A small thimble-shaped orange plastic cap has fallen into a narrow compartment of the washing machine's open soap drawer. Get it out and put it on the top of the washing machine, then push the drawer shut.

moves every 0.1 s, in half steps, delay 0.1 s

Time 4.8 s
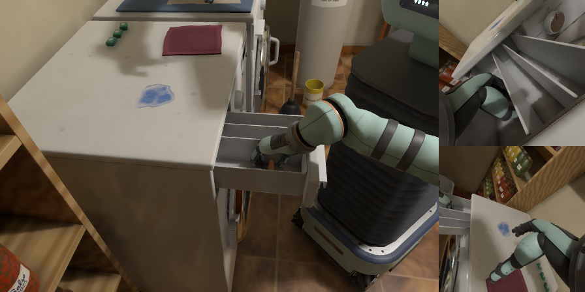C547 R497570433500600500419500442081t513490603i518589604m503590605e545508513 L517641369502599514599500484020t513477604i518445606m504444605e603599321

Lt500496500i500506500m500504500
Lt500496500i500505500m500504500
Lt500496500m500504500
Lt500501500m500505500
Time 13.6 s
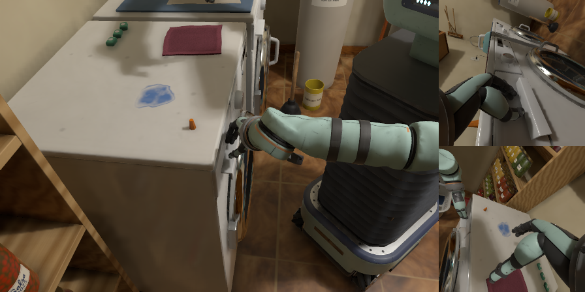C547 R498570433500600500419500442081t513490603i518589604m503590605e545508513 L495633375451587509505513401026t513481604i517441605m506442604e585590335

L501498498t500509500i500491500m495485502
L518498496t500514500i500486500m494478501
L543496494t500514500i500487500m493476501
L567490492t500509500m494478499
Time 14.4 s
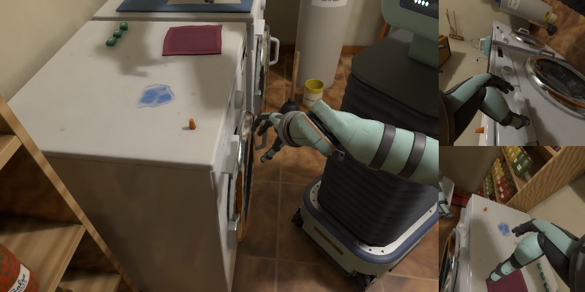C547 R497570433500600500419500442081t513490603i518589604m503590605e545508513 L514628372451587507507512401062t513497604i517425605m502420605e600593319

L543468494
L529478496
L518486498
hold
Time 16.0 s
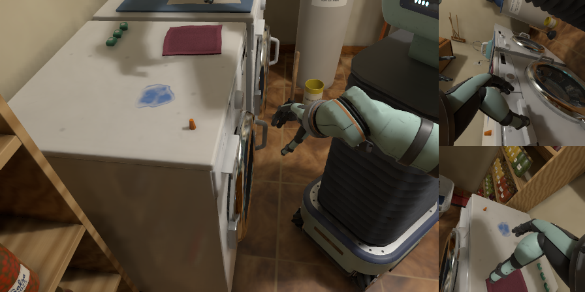C547 R497570433500600500419500442081t513490603i518589604m503590605e545508513 L522622371451587508507513401060t513497604i517425605m503424605e607590311

hold
hold
hold
hold
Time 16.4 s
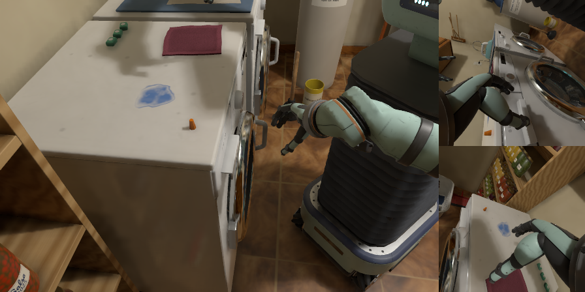C547 R497570433500600500419500442081t513490603i518589604m503590605e545508513 L522622371451587508507513401060t513497604i517425605m503424605e607590311

done
